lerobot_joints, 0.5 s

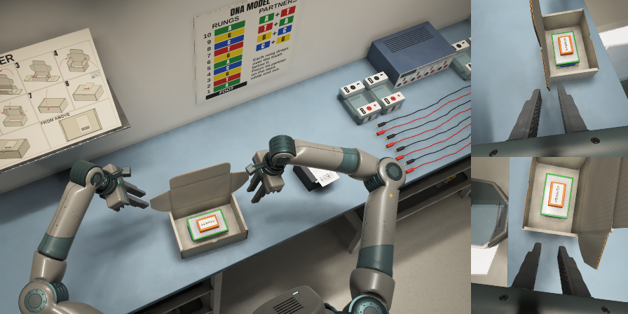R joints 93 38 -73 109 101 -93 -18, 566 -116 191, 3 24 -97, 100 1 3, 30. L joints 90 49 -69 90 112 -90 -44, 642 230 218, 1 -50 -87, -100 -1 0, 30. Torso joints 616. Base. Camera -129 261 1685, 48 -21 -85, -32 -94 5
{"right_j1.pos": 93.4, "right_j2.pos": 37.5, "right_j3.pos": -73.2, "right_j4.pos": 108.7, "right_j5.pos": 101.1, "right_j6.pos": -92.8, "right_j7.pos": -17.5, "right_grip.pos": 24, "left_j1.pos": 90.2, "left_j2.pos": 48.7, "left_j3.pos": -69.0, "left_j4.pos": 89.7, "left_j5.pos": 111.7, "left_j6.pos": -89.8, "left_j7.pos": -44.1, "left_grip.pos": 23, "t1.pos": 615.6, "forward.pos": 0.0, "left.pos": 0.0, "turn_left.pos": 0.0}

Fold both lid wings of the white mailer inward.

{"right_j1.pos": 88.5, "right_j2.pos": 41.3, "right_j3.pos": -67.0, "right_j4.pos": 91.1, "right_j5.pos": 108.2, "right_j6.pos": -88.7, "right_j7.pos": -38.1, "right_grip.pos": 24, "left_j1.pos": 89.8, "left_j2.pos": 48.8, "left_j3.pos": -69.1, "left_j4.pos": 90.0, "left_j5.pos": 111.4, "left_j6.pos": -89.4, "left_j7.pos": -44.3, "left_grip.pos": 23, "t1.pos": 620.6, "forward.pos": -0.2, "left.pos": 0.1, "turn_left.pos": 0.0}
